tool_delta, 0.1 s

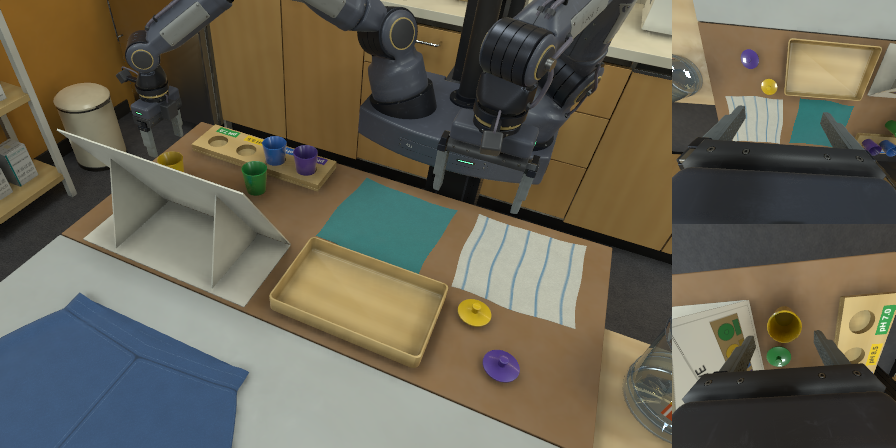R -385 703 1016, 0 100 0, 42 0 91, 85. L 230 492 598, 0 100 0, -90 0 43, 110. Base. Camera 822, 2 69 73, 100 -3 0

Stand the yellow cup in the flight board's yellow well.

R500500517 L500500500500500500500 B500500500
